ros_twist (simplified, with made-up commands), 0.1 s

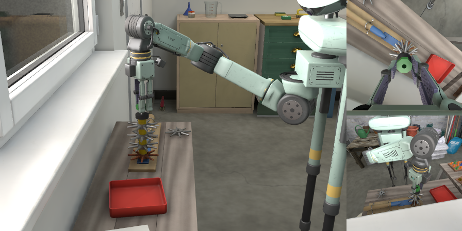R 742 154 212, 0 0 -100, -61 79 0, 34. Base. Camera 521 1411 644, 9 -93 -35, -100 -9 0

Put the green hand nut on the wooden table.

twist: {linear: {x: 0.001, y: 0.000, z: 0.033}, angular: {x: 0.00, y: 0.00, z: 0.00}}
gripper: {position: 0.029}
cmd_vel: {linear: {x: 0.000, y: 0.000}, angular: {z: 0.00}}
